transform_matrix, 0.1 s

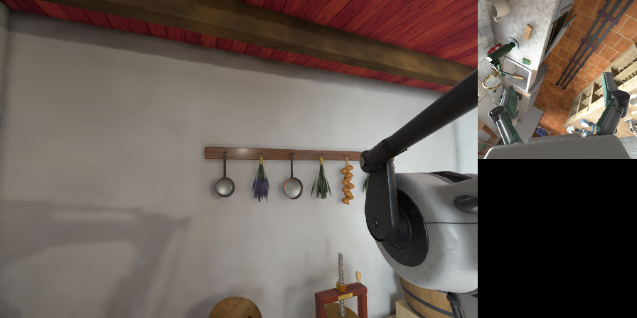R -359 208 1602, -40 21 -89, 47 -79 -40, 126. Base. Head -15 -3. Camera 66 177 1749, 96 -26 5, -26 -97 0
matrix: 0.789 0.468 -0.398 -0.359 0.576 -0.789 0.214 0.208 -0.214 -0.398 -0.892 1.602; gripper: 0.126
base: 0.000 0.000 0.000
head: -0.263 -0.051

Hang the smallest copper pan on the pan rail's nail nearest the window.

matrix: 0.620 0.583 -0.525 -0.354 0.775 -0.558 0.297 0.215 -0.119 -0.591 -0.798 1.694
head: -0.260 -0.052
